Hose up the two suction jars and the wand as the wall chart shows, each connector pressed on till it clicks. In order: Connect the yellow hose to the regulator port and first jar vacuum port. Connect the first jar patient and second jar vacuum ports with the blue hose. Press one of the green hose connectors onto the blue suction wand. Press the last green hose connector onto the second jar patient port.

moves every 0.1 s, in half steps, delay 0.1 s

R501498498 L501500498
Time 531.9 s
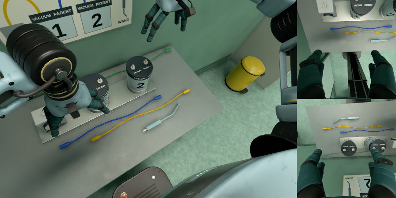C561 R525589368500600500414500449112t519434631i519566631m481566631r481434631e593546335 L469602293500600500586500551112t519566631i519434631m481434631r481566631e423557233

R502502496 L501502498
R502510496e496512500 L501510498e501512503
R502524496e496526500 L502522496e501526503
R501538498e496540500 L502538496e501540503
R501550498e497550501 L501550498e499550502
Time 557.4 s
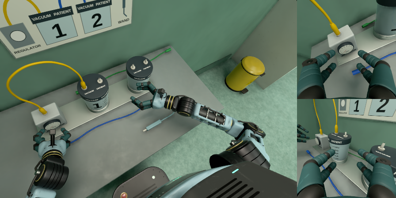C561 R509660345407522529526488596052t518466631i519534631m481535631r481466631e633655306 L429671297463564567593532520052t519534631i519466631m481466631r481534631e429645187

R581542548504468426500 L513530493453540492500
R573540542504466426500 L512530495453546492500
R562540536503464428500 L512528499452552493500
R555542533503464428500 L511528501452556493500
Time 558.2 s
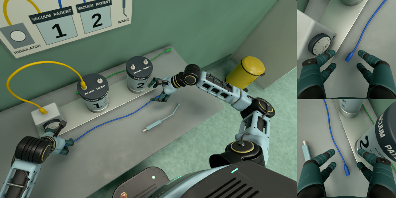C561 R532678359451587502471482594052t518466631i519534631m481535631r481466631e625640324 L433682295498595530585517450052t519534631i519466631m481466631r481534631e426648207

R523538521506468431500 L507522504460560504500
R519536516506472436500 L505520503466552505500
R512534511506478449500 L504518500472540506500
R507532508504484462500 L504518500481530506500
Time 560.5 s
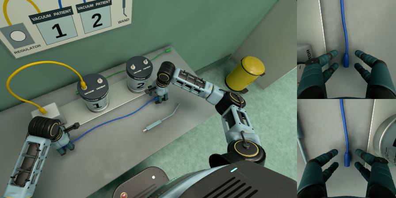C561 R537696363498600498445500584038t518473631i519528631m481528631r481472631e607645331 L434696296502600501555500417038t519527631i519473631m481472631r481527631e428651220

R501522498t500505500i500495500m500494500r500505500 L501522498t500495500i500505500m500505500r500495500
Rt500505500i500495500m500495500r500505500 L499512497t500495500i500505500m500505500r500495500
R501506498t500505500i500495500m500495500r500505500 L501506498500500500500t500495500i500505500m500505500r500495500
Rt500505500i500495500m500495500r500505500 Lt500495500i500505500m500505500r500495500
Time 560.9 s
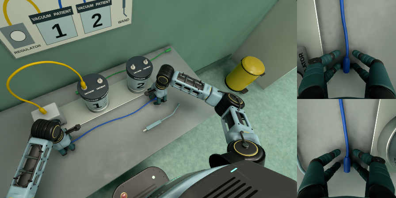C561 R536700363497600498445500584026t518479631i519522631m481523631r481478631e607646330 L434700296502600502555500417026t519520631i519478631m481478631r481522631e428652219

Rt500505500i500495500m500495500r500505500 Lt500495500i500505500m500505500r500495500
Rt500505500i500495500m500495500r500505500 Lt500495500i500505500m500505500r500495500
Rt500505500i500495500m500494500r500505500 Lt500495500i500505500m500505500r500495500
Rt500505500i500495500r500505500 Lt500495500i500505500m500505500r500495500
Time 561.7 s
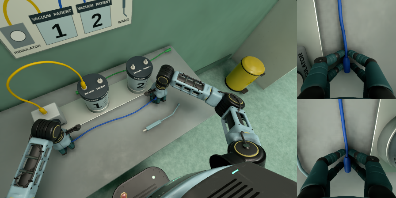C561 R536700363497600499445500584005t518491632i519512632m481519631r481486631e607646330 L434700296502600502555500417005t519510631i519489631m481485631r481516631e428652219

Rt500507499i500493499 Lt500497499i500507499
Rt500511495i500484493m500486495r500514495 Lt500489495i500515493m500513495r500488495
Rt500528481i500460471m500461476r500539475 Lt500472482i500539472m500538476r500462477
Rt500540465i500448444m500449452r500550450 Lt500460467i500551446m500550452r500449453
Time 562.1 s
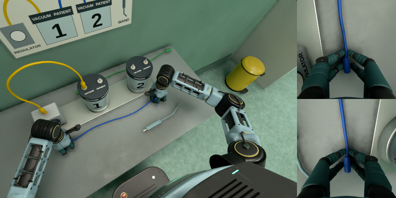C561 R537700363497600498445500584004t518492633i519512633m481517631r481487631e607646330 L434700296502600502555500416004t518509632i519489632m481485631r481516631e428652219

Rt500543459i500447434m500448443r500551440 Lt500457460i500552435m500551442r500449444
Ri500447435m500449445
hold
Li500551436
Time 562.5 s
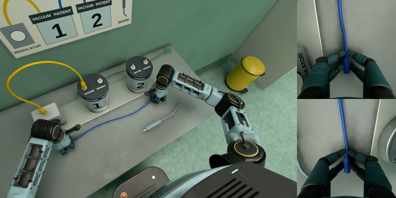C561 R536700363497600498445500584003t518492632i519511632m481514630r481488631e607646330 L434700296503600502555500416002t518509632i519490632m481487630r481513630e428652219

Lt500457461
Rt500543460
Li500551437
R501502498 L499500497t500457462
R501474498502502505500 L501472498504498497500
R500436500502504510500e517474506 L502434501508496497500
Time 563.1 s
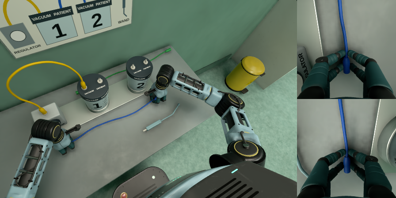C561 R536700363497600498445500584003t518492632i519511632m481514630r481488631e607646330 L434700296502600502555501416002t518509631i519491631m481488630r481513630e428652219

R501388503502510521500 L504386505519490494500
R504354506504516531500 L510352507531484491500
R503334513509524545500 L510334512545478487500
R502328519510528555500 L511328517555472485500e480462460
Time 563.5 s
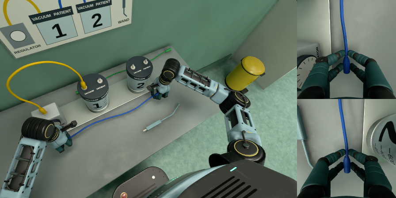C561 R536686364487599500450494586003t518492632i519511632m481514630r481488631e612641331 L434686297505599511559506419002t518509631i519491631m481488630r481513630e426649217

R497326523511532562500 L513328522561468486500
R494328529514536565500 L515328528564464485500
R491332531515538568500 L518332531568462485500
R489336535516538569500 L519338537570462486500
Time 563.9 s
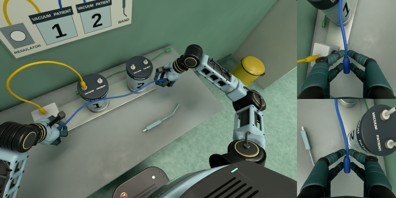C561 R535658368458590511470475592003t518492632i519511632m481514630r481488631e622634328 L436658302507590543572525436002t518509631i519491631m481488630r481513630e423643211

R484344537516538569500 L525346544570462486500
R477354536515538571500 L528354550570464486500
R473368536515538573500 L534368556572464483500
R471382535512536573500e522498484 L540382559573466481500
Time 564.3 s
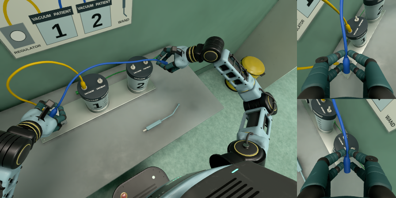C561 R532633374432567530503462592003t518492632i519511632m481514630r481488631e629630325 L439632309499567574586539465002t518509631i519491631m481488630r481513630e423642211

R467400530509534574500i500448436e513504488 L547400562573466477500
R462418526505532574500 L555418568572468474500
R459442519499528576500 L559442573569472466500
R455468513492526577500 L564466578567474460500
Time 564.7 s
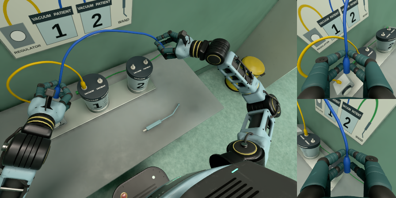C561 R526615380419535548536465587003t518492632i519511632m481514630r481488631e631630323 L446615320489535593594535498002t518509631i519491631m481488630r481513630e426648220

R451500504486522571500 L568498582560478457500
R446528492481520564500 L573528587551480457500
R438562484483514545500 L576562593535486466500e614582554
R431588481 L575588599e602564541
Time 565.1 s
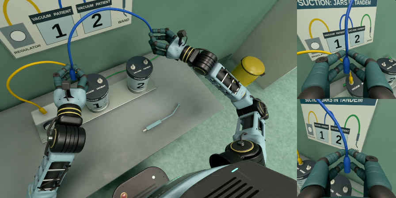C561 R518612382418507557557489582003t518491632i519510632m481514630r481488631e625643322 L455612334480507598598510519002t518509631i519491631m481488630r481513630e440662233

R430604480496504512500 L566606595e583548527
R431612481 L552614583e570538513
R448604487 L532606561e550530499
R468586493500500500500 L514592539e532524490
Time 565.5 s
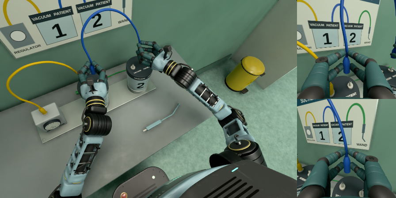C561 R507628379420500560560500580003t518491632i519510631m481514630r481488631e614661317 L465627350477500597597500523002t518509631i519491631m481488630r481513630e455671238

R486558497 L503564520e518516487
Le506508492
hold
hold
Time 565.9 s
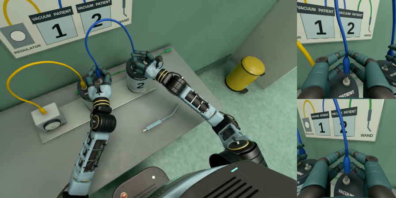C561 R503639379420500560560500580003t518491632i519510631m481514630r481488631e611666313 L467639355477500597597500523002t518509631i519491631m481488630r481513630e459674237

R499500497
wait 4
Ri500449437 L499498497
hold
hold
R500498496501500503500 L499500497502500501500
R500504496503500508500 L500504496506500505500
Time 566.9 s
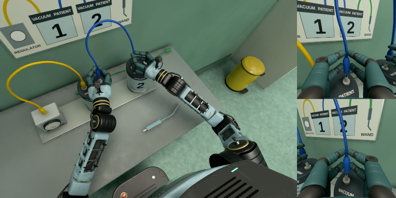C561 R503640379420500560560500580003t518491632i519510631m481513630r481488631e610667313 L467639355477500597597500523002t518509631i519491631m481488630r481513630e459674237

R500508496503500513500 L500510496509500509500
R500510496504500513500 L502514496509500509500
R500512496503500513500 L502514496507500508500
R500512496503500511500 L502514496506500505500
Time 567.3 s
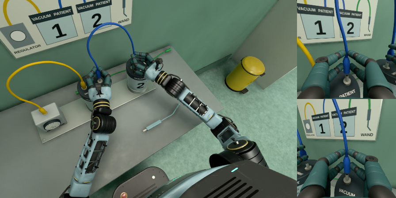C561 R503641379420495560560502580003t518491632i519510631m481513630r481488631e610669310 L467641355477496597597503523002t518509631i519491631m481488630r481513630e460675235

R500514496 L502514496504500505500
R499512497 L502514496
R499514497 L502514496
R501514498 L499514497
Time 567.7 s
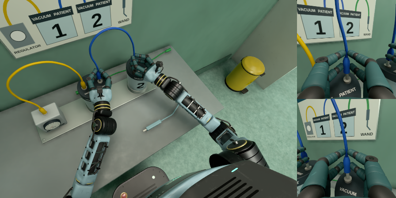C561 R503643378420491560560504580003t518491632i519509631m481513630r481488631e608672307 L467643355477493597597505523002t518509631i519491631m481488630r481513630e462677233

R501512498i500449438 L499514497
R501512498 L499514497
R499512497 L501514498
R499514497 L499514497
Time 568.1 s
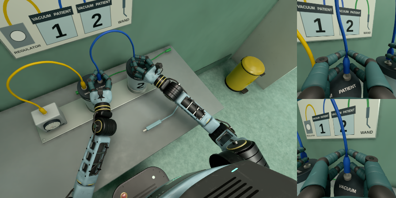C561 R503645379421490560560504580002t518491632i519509631m481513630r481488631e608672306 L467645355477492597597505523002t518509631i519491631m481488630r481513630e463677232

R499514497 L499516497
R499518497 L499518497
R498520499 L499520497
R498524499 L498522499
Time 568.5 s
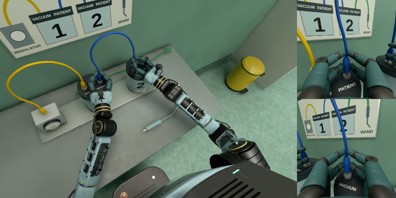C561 R503646378421489560560504580002t518491632i519509631m481513630r481488631e608673305 L467647355477491597597505523002t518509631i519491631m481488630r481513630e464678232

R499520497 L499520497
R499524497 L499524497e499502493
R498528499 L499528497
R498530499 L498530499
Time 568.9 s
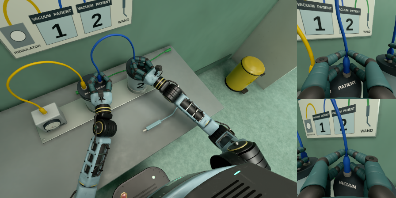C561 R503648378421489560560503580002t518491632i519509631m481514630r481488631e608674304 L467648355477491597597505523002t518509631i519491631m481488630r481513630e465678231

R498534499 L498534499
R497536501 L498536499495500497500
R497530501
R498528499
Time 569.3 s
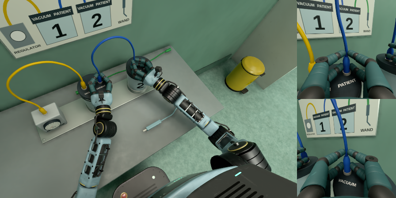C561 R503649378421488560560503580002t518491632i519509631m481514630r481488631e607674303 L467649355478490597597505523002t518509631i519491631m481487630r481513630e465679231

R498524499 L498522499
R498518499 L498518499
R498514499 L498514499
R498510499 L499508497
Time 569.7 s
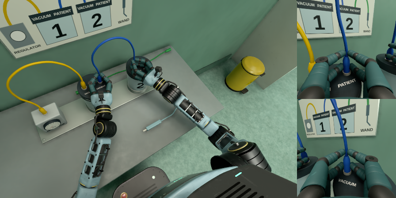C561 R503649378421488560560503580002t518491632i519509631m481514630r481488631e607674304 L467649355478490597597505523002t518509631i519491631m481487630r481513630e465679231

R498504499 L499504497
R498500499 L499500497
R499496497 L499496497
R499494497 L499494497
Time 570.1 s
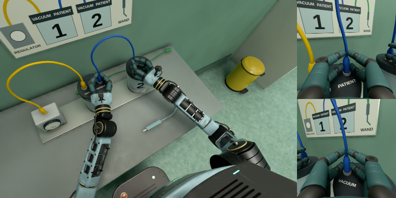C561 R503649378421490560560504580002t518491632i519509631m481513630r481488631e608674304 L467649355478491597597505523002t518509631i519491631m481488630r481513630e464679231

R499494497 L499492497
hold
R499494497
hold
